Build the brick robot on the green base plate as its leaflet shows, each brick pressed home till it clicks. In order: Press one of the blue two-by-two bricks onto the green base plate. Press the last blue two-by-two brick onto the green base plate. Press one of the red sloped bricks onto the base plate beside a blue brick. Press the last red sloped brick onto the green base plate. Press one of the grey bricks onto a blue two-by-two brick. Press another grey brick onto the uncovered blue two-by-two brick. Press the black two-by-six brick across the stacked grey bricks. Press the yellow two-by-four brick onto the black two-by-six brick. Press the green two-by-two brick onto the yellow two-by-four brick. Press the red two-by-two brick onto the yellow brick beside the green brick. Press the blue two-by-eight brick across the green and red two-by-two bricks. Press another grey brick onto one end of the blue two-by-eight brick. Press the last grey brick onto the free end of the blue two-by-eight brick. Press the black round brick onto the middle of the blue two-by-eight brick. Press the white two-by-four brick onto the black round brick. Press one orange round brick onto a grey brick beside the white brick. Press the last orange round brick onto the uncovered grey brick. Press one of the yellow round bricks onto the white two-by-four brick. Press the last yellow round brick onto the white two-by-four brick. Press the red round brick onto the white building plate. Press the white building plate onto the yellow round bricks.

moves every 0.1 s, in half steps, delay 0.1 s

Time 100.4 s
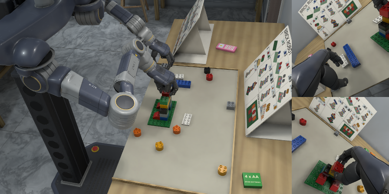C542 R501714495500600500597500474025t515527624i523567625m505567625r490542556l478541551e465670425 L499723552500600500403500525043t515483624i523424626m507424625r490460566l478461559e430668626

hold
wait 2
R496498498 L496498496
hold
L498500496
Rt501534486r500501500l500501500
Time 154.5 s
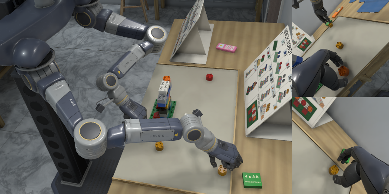C542 R546730412500600500600500496043t515518624i524576625m506576626r490540566l478539560e444666395 L468736463500600500413500548042t515482624i523425625m506425625r490460566l478461559e492677538

hold
L500500502t500496500i500503500m500503500
Lt500495500i500504500m500504500
L498502502m500504500
Lt500496500i500503500m500504500
L498502500t500497500i500503500m500504500
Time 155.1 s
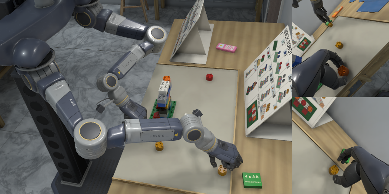C542 R546730412500600500600500496043t515518624i524576625m506576626r490540566l478539560e444666395 L468737463500600500412500548033t515478624i523429625m506429625r490460566l478461559e492677538

Lt500497500i500503500m500504500
Lt500497500i500503500m500504500
L500494502t500496500i500503500m500504500
L500476504t500501500i500503500m500499500e506486502
L502456504500498502500i500501500e510476501
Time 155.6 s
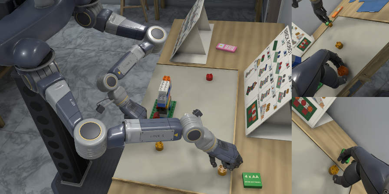C542 R546730412500600500600500496043t515518624i524576625m506576626r490540566l478539560e444666395 L469735463500600500412500548028t515476624i523433625m506433625r490460566l478461559e492676538

L513434509500496502500t501487497i500504499m500506498r500500499l501500499e515468509
L525416516500494500500t503473492i499509498m500513496r500500497l501500497e517462517
L542408523500490500500t503472491i499511497m500513495e518458529
L554406531500486500500t503472490i498513496m499514494r500500497e518456539
L560408534500484500500t503470488i498516495m499516493r500500497l500500498e517454543
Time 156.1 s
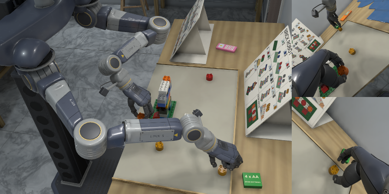C542 R546730412500600500600500496043t515518624i524576625m506576626r490540566l478539560e444666395 L478713468499600500409500541024t515472624i524433625m506434625r490460563l479461557e497665544

L562414536500484500500t503469488m499517493l500500498
L564432536500482500500r500500497l500500498
L562458536502482500500r500500497l501499498
L548488527502488498500
L529508516500492498500t503468487r500499497l500499498
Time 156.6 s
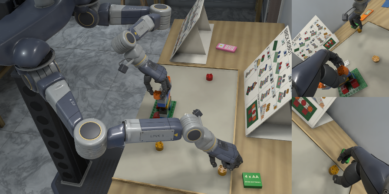C542 R546730412500600500600500496043t515518624i524576625m506576626r490540566l478539560e444666395 L494698477499600500404499527023t515472624i524433625m506434625r490460559l479460553e499659555

L513510509
hold
Lt503469487r499499499l500499499
hold
R498500502
R498512502 L498500506500504500500r500499499l500500499
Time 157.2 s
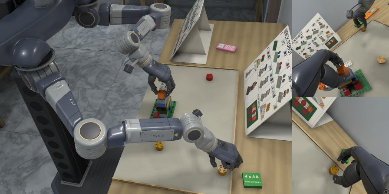C542 R546730412500600500600500496043t515518624i524576625m506576626r490540566l478539560e444666395 L496700478500600500403500525023t515472624i524433625m506434625r490459557l478458552e499660557

R498524502 L497502510500506500500
R498526502 L497502510
R498522502 L498502504e500498506
R496512502 L498504502e500496502
L498506502
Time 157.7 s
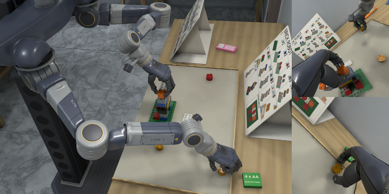C542 R546736412500600500600500496043t515518624i524576625m506576626r490540566l478539560e444669396 L496701479500600500404500528023t515472624i524433625m506434625r490458556l478458551e499659559

L498506502i497516495r500499500
L498506502
L498508502
L498512502
L498516504
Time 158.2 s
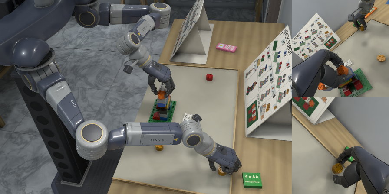C542 R545736412500600500600500496043t515518624i524576625m506576626r490540566l478539560e444669396 L496702479500600500404500528023t515472624i524433625m506434625r490457556l478458551e498660559

L498518504
hold
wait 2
L498514504
R502500500
hold
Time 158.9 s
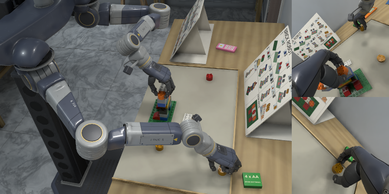C542 R545736412500600500600500496043t515518624i524576625m506576626r490540566l478539560e444669396 L496702479501600499404501528023t515472624i523434625m506434624r490457556l478458551e498661559

hold
hold
Rt500505501i500495500m500494500 L498512504t501484495i499508497m500508497
R500500502 L498510504t500500501i500501500m500501500
R500502502t500504500i500495500m500494500 L498508504t500501500i500498500m500499500
R498502502t500506500i500495500m500494500 L498504504t500502500i500497501m500497501
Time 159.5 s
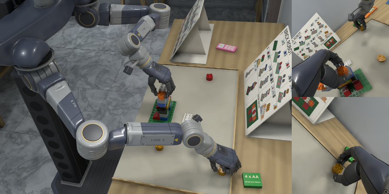C542 R546737412500600500600500496034t515522625i524571625m506571626r490540566l478539560e444670396 L496703479500600500404500528027t515475624i524432625m506434625r490457556l478458551e498661559

Ri500495500m500494500 L496498502t500502499i500496500m500496500
R496500500t500505500i500495500m500494500 L496490502t500508499i500492500m500491500r500501502l500501501
Rt500500499i500495500m500499500 L498472504t500507500m500493500r500500504l501503503
R498494502t500508498i500497499m500496498 L507456512500496500500i500496500r500501503l501502505e504474508
R496476502t501522493i499491497m500490495r500500498l501501498 L532462538500484500500r500502506
